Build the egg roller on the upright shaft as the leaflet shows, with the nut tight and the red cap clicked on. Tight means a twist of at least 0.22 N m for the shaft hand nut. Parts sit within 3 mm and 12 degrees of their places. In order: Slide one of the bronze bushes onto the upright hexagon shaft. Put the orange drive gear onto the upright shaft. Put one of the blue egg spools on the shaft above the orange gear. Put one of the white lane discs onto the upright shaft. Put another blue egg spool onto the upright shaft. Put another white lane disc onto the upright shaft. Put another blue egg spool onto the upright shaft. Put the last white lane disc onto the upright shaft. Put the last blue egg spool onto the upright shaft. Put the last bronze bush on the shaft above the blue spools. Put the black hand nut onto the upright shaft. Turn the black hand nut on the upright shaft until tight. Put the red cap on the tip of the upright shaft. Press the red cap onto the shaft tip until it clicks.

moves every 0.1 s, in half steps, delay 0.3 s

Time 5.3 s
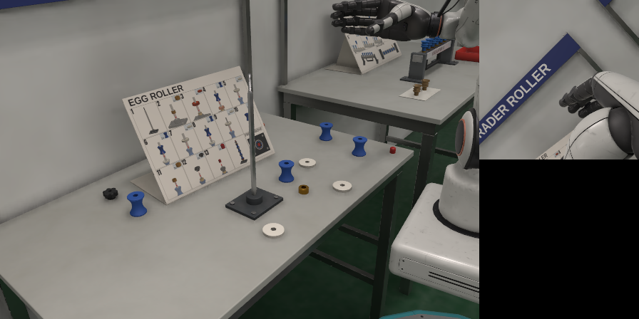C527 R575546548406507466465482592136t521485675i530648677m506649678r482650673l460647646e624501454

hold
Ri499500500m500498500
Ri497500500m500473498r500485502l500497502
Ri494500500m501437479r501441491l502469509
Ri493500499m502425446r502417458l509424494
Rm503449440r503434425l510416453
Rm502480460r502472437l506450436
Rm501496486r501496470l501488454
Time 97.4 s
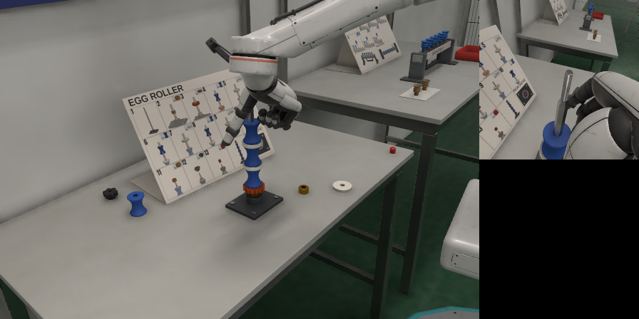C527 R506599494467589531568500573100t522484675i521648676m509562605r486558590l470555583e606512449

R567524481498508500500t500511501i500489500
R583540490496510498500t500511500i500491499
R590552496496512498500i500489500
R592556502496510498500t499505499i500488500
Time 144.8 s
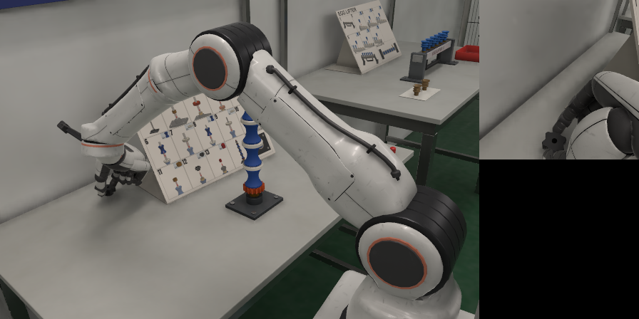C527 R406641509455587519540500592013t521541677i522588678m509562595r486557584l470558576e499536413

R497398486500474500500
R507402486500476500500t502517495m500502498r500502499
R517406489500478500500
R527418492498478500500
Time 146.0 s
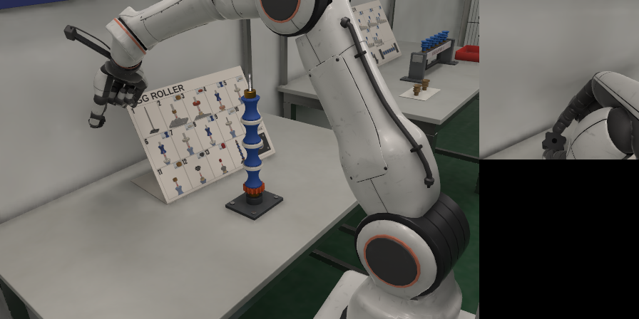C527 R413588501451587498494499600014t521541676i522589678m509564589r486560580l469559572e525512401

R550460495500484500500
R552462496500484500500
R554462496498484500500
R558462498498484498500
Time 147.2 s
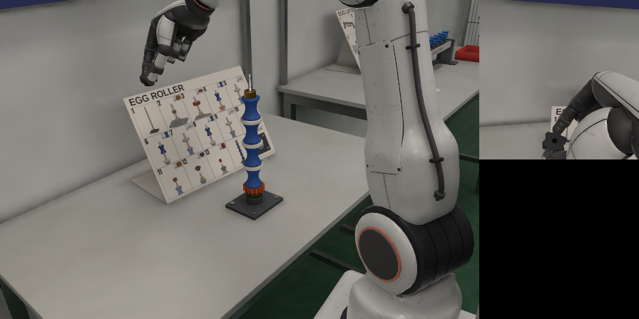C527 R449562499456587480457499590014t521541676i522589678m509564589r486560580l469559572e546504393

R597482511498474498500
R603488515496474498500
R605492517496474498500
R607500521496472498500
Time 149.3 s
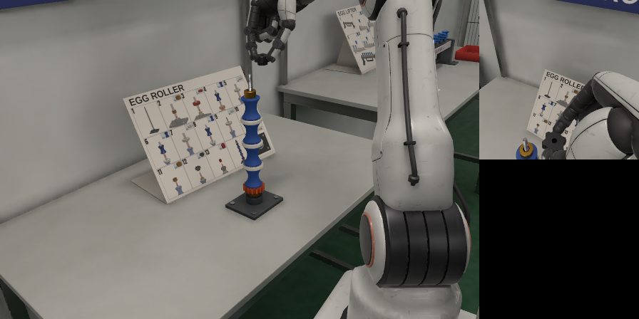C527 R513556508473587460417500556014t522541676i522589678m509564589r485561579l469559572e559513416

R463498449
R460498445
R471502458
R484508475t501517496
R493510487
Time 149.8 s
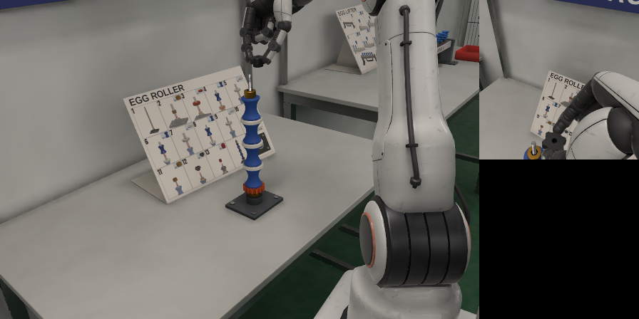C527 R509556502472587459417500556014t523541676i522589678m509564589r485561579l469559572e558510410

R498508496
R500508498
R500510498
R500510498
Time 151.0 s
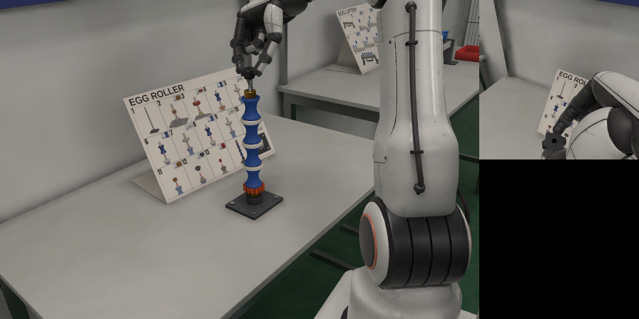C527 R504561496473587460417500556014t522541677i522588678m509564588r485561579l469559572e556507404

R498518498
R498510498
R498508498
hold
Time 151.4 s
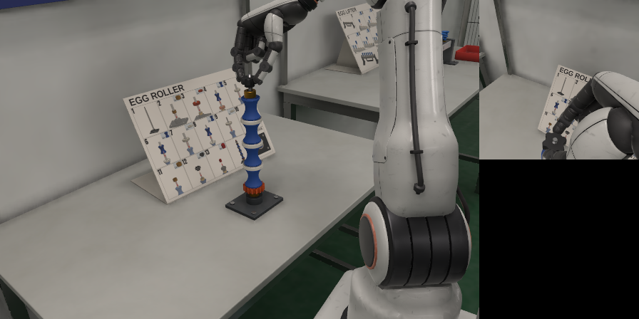C527 R504566496473587459417500556015t521540676i522588678m509564588r485561579l469559572e556507404

hold
R498506498t500509498i501492498
Rt499500500i500499500
R498504498t500499500i500501500
R500504498500498500500t500499500i500502500
R504502496504488498500t500499500i499502500
R508498497508476497500t500498500i499503500
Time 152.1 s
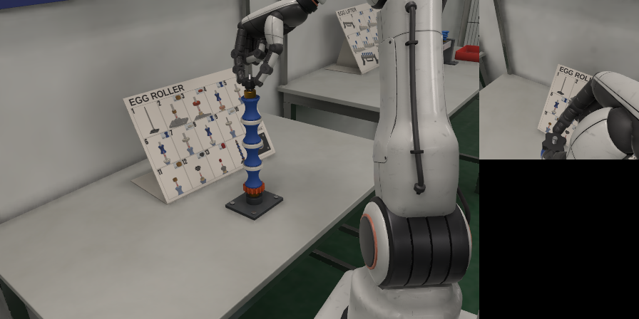C527 R504567496472587460417500556016t521539676i522588678m509564588r485561579l469559572e556507405

R510496497508470497500t500492500i500511500m500498506r500498505l501498504
R510498497506470498500t500488500i500517499m500500507l500498504
R510498497506470498500t500484500i501522498m500498511r501496506l501497508
R510498497506470496500t500483500i500517499m499499510r500499507l500499505
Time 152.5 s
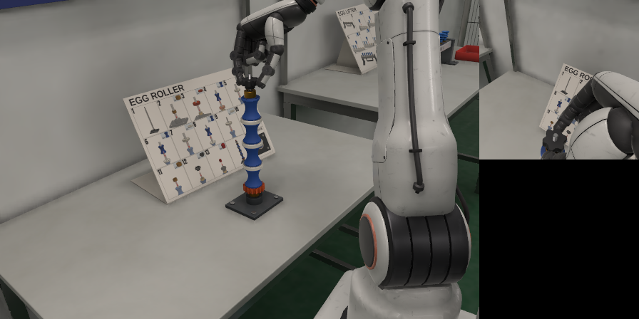C527 R505568496477589460412499548020t521537677i521593679m509564588r485561579l469559572e556508407

R510498497506470496500t500483500i500513500r500499506l500500504
R510498497506470496500t501488500i500508501m500500504r500501505l501500502
R510498495506470496500t500495500r500500503l501499503
R510498495506472498500t500499500r500500503l501500502
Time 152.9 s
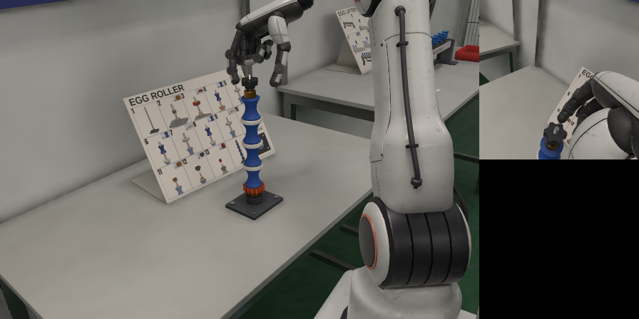C527 R508568496488592462404499527049t521519677i522616677m509562601r486557588l469556580e555511413

R506498496504482498500m500500501l501500502
hold
hold
hold
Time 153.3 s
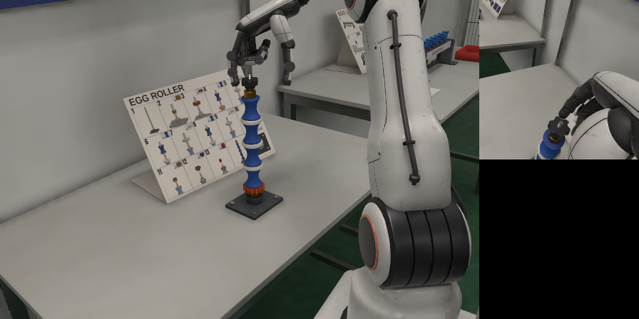C527 R511568496498594466400499505064t521508677i522624678m509562605r486557593l470556583e554514418

R517500511
R532500524
R541500523
R539498513
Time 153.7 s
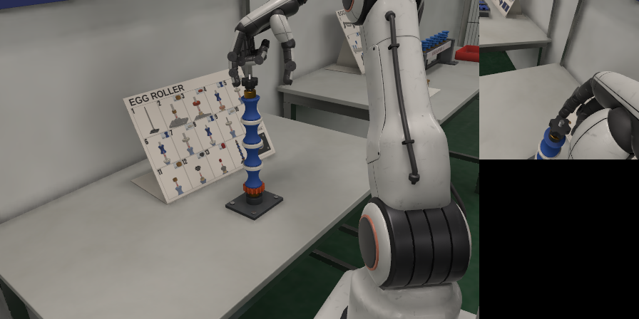C527 R511568496499594466400500502064t521508677i522624678m509562605r486557594l470556584e554515419

R540498497i500492501
R537498483i501489501
R530498468i503488501
R515498459i504492501
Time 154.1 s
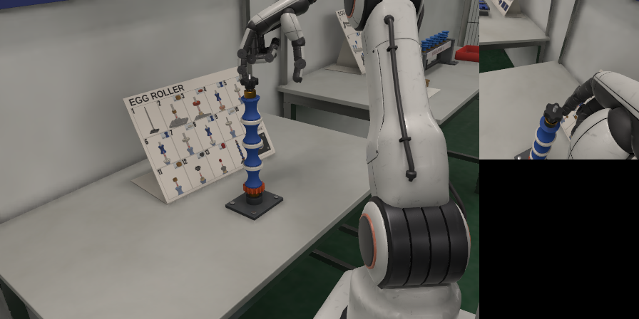C527 R517568500499594466400500502067t521508677i521632677m509562605r486557594l470556584e556518424

R499498458i504498501
R486498463i502502500
R472498470i501505500
R465498482i499506500
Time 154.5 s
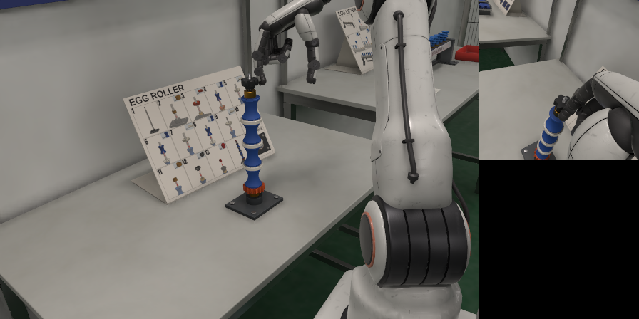C527 R525568496498594466400500503061t521508677i521618678m509562605r486557594l470556584e558514418

R462500495i499508500
R463500510i498510499
R470500524i497510499
R482500535i496508499
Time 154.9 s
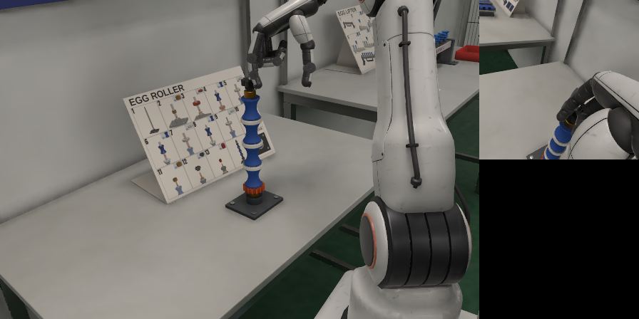C527 R520568490499594466400500502059t521508677i524617679m509562605r486557594l470556584e557511413

R499500538i497503499
R514498535
R526498526i499496500
R535498514i499493501
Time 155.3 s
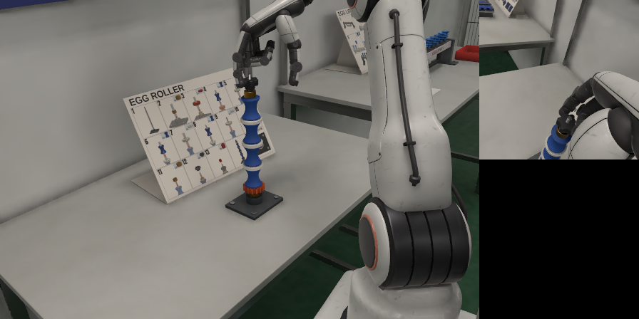C527 R514568494500594466400500501066t521508677i522630678m509562605r486557594l470556584e555514418

R538498499i500491501
R537500484i501489501
R530498470i503488501
R517498459i504491501
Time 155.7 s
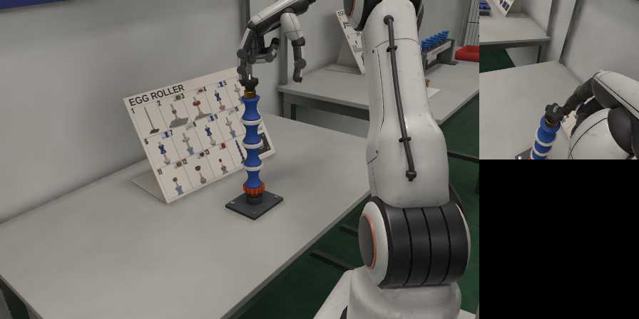C527 R518568500499594466400500502068t521508677i519633677m509562605r486557594l470556584e556518424

R499496456i504497501
R487498461i503501501
R474498470i502505501
R465500482i501506500
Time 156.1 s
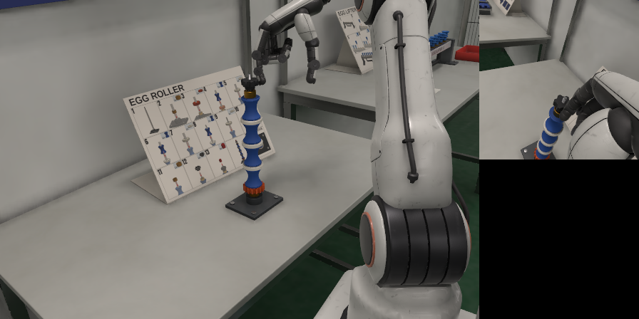C527 R525568496499594466400500503061t521508677i520619678m509562605r486557594l470556584e558514418

R462500495i500506499
R463498510i498509499
R470498524i497509499
R482500535i497507499
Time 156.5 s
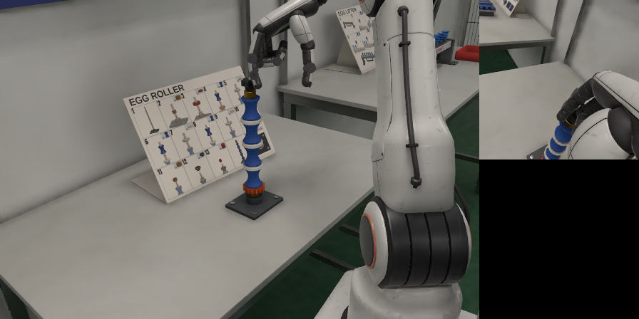C527 R520568490499594466400500502060t521508677i524617679m509562605r486557594l470556584e557511413

R499500538i497503499
R514500533i497499500
R526498526i498496500
R535498514i499493501
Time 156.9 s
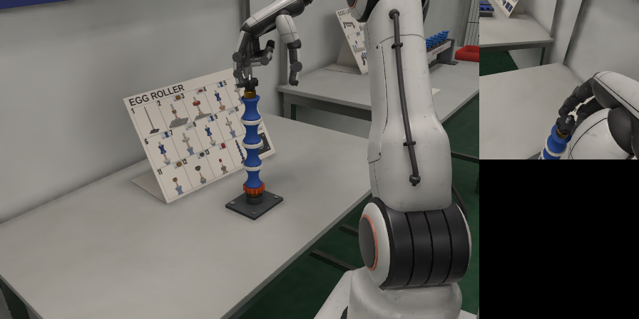C527 R514568494500594466400500501066t521508677i523629678m509562605r486557594l470556584e555514418

R540498501i500491501
R539498485i501489501
R530498470i503487502
R517498459i504491501
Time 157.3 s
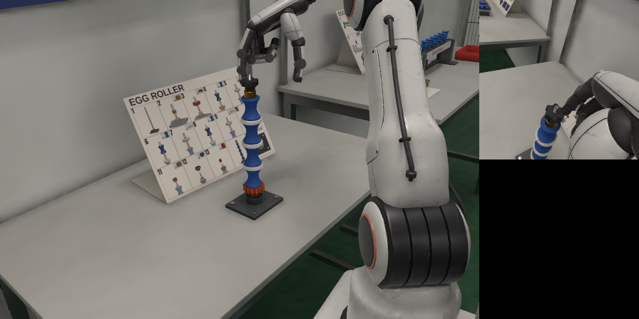C527 R518568500499594466400500502068t521508677i519633677m509562605r486557594l470556584e556518424

R499498458i504497501
R486498463i503502500
R474498472i502505500
R467498482i501505500
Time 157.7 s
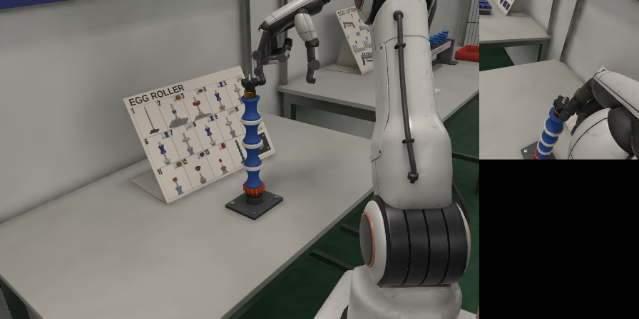C527 R525568496499594466400500503061t521508677i520619678m509562605r486557594l470556584e558514418

R462500495i500507500
R461500509i499509500
R462500525i498509499
R468500532i497507499
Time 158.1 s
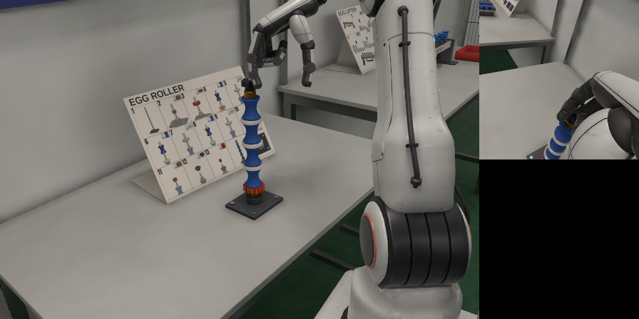C527 R520568490499594466400500502060t521508677i524617679m509562605r486557594l470556584e557511413

R483500521i497503499
R494498506i498499500
Ri500497500
hold
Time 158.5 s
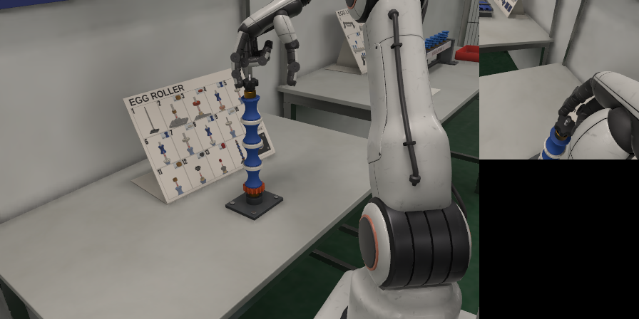C527 R513568494500594466400500501065t521508677i522627678m509562605r486557594l470556584e554514418

hold
hold
hold
R502498498
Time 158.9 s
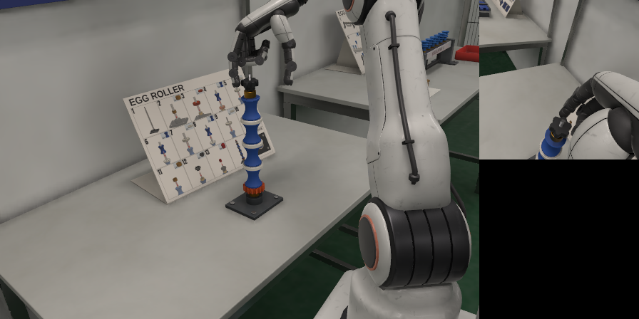C527 R512568495499594466400500502064t521508677i521625678m509562605r486557594l470556584e554514419

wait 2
R500498498
hold
R503498486
R511498463
R525496456
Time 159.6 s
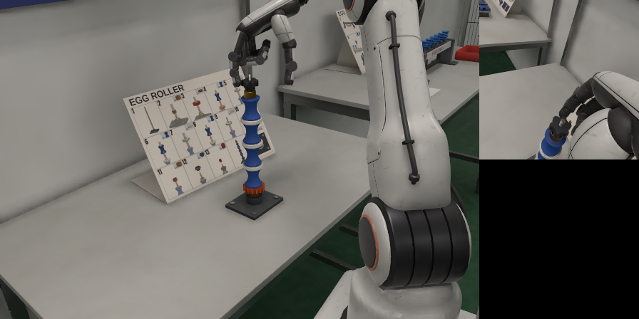C527 R512568495499594466400500502064t521508677i521625678m509562605r486557594l470556584e554514419

R542496465
R531498486
R495498512
R474498528
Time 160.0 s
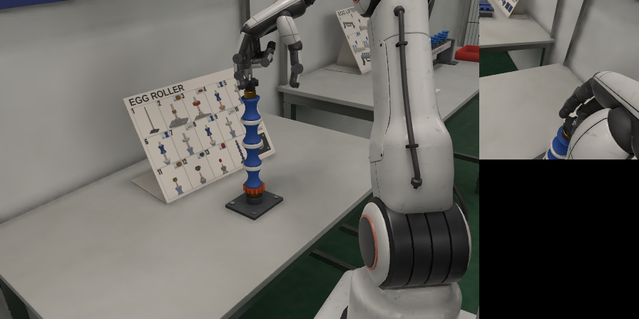C527 R516568489499594466400500502064t521508677i521625678m509562605r486557594l470556584e555511413

R476500532
R492500534
R504500536i498498500
R516500531
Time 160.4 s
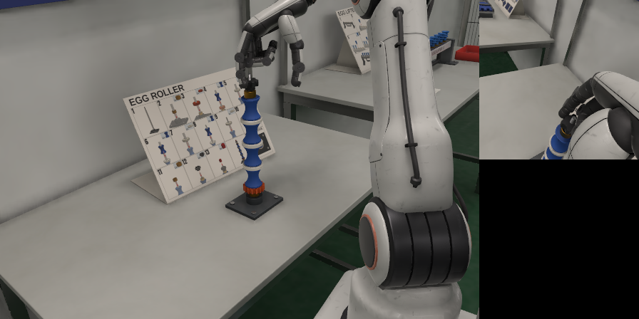C527 R515568492499594466400500502064t521508677i523625678m509562605r486557594l470556584e555512414

R528500526i498494501
R537500515i499492501
R540498501i501490501
R537498484i502489501
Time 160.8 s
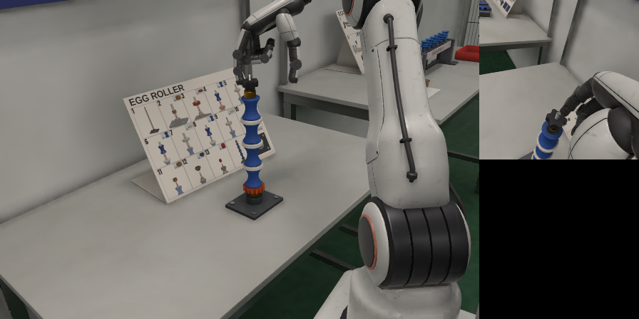C527 R515568499499594466400500501066t521508677i521630677m509562605r486557594l470556584e555517422

R532498472i504490501
R519498463i504494500
R505498460i503499500
R492498463i501503500
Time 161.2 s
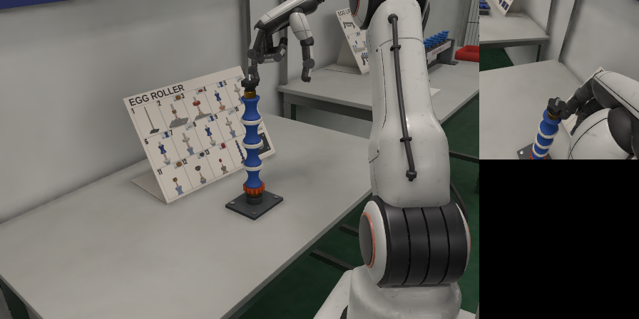C527 R523568499499594466400500503062t521508677i519621678m509562605r486557594l470556584e558517423

R480498471i499505500
R471498478i499505500
R465498490i499508500
R464498504i499510500
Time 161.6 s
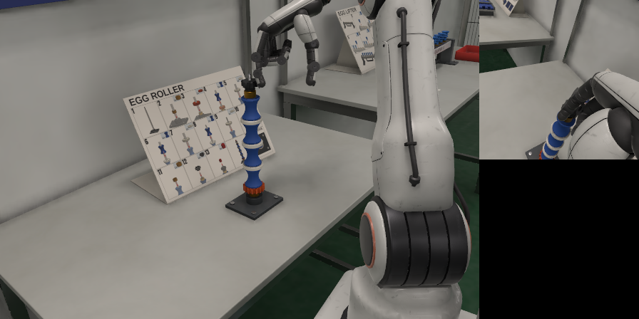C527 R524568493499594466400500502061t521508677i522619678m509562605r486557594l470556584e558512415

R467500518i498510499
R476500528i497509499
R490500535i497504499
R504500534
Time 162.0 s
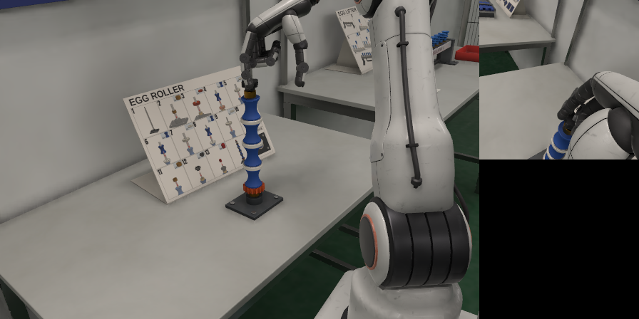C527 R517568490500594466400500501062t521508677i523623679m509562605r486557594l470556584e556511413

R518500531i499497500
R529498522i499495500
R535498510i500493500
R536498498i500491500
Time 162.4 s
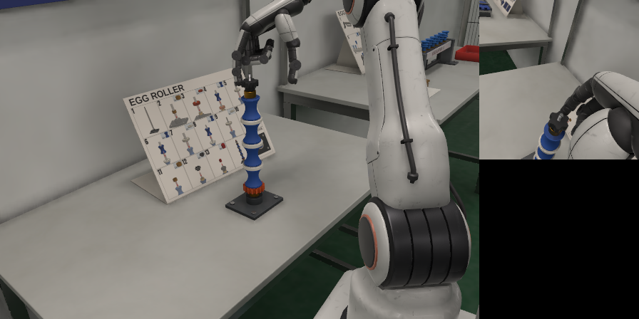C527 R514568497500594466400500501067t521508677i521632678m509562605r486557594l470556584e555516421

R535498484i502489501
R528498470i503490501
R517498461i504493501
R501496460i504498501
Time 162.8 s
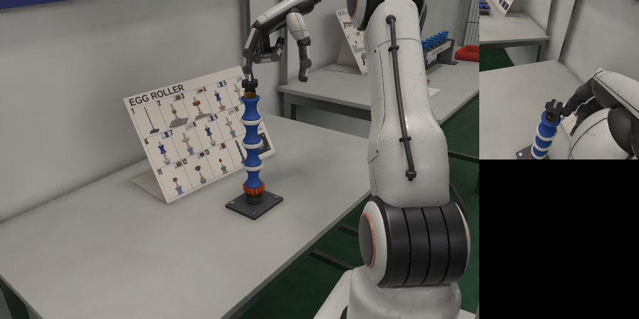C527 R521568500499594466400500503066t521508677i518629677m509562605r486557594l470556584e557518423

R488498463i502502501
R478498470i501504501
R469498480i499504500
R464498492i499506499
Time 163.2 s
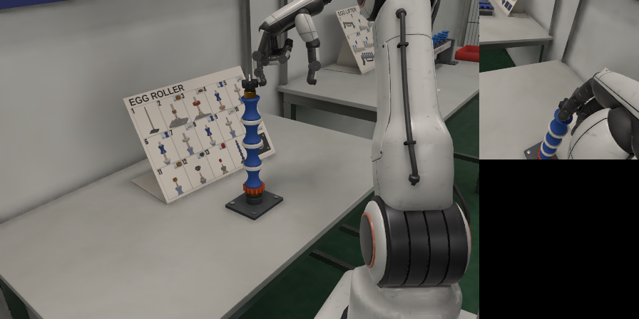C527 R524568493499594466400500503061t521508677i522620678m509562605r486557594l470556584e558513417

R464500506i498508499
R463500519i498510499
R464500530i497509499
R474500528
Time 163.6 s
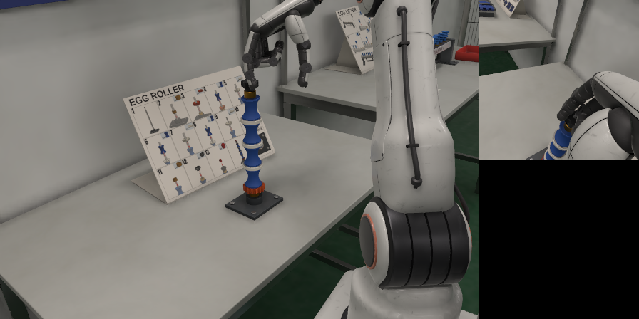C527 R518568490499594466400500502061t521508677i523619678m509562605r486557594l470556584e557511413

hold
Ri500497501
Ri501496501
hold
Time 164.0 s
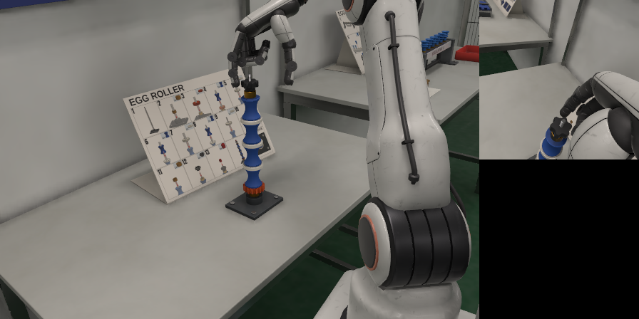C527 R512568495500594465400501501065t521508677i520629677m509562605r486557594l470556584e554514419

R494498500500502500500t500505500i500495500
R482496501500504500500t500511500i500491500
R472498500500506500500t500511500i500490500
R470498500500506500500t500510500i500489500
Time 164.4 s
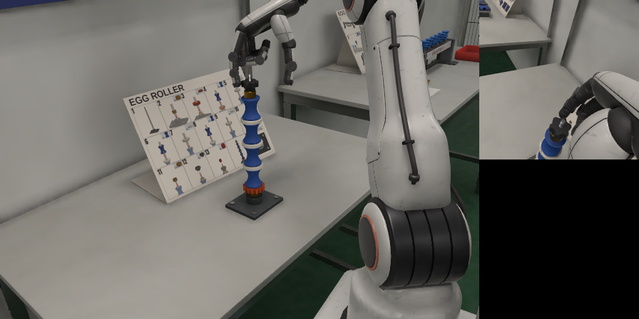C527 R512568495499594466400500502063t521508677i521625678m509562605r486557594l470556584e554514419

R478500500502506500500t500510500i500488500
R486500499502506502500t500509500i500488500
R494498498500506502500t500502500i500494500
R498500498t500503500i500494500
